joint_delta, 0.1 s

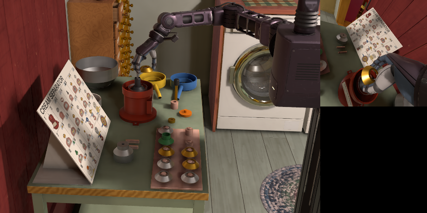R joints 87 68 -89 86 100 -51 -18, 547 -323 207, 1 1 -100, 85 52 1, 52, tips 12 6 105, 20 71 105, 5 72 106, -8 35 48, -18 35 43. Torso joints 640. Base. Camera 418 1341 892, 4 -89 -45, -100 -5 2

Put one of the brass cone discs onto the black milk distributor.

R491454516392530486436485t500510500i500494500m500496500r500500500l500500500 B500500500
